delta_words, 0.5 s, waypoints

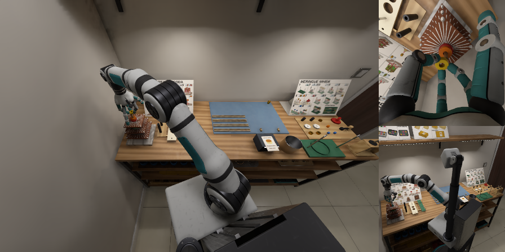R -362 564 563, 1 100 2, -97 0 24, 22, tips 0 -18 146, 94 -30 144, 12 16 146, -11 15 147, -89 -29 145. Base. Camera 1685, 0 78 62, 100 0 0

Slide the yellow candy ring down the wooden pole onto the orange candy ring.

R left 6 down 5 near 7 tipaway 0 close 15t500513493i500500500m494491495r506489494l499500500 B500500500
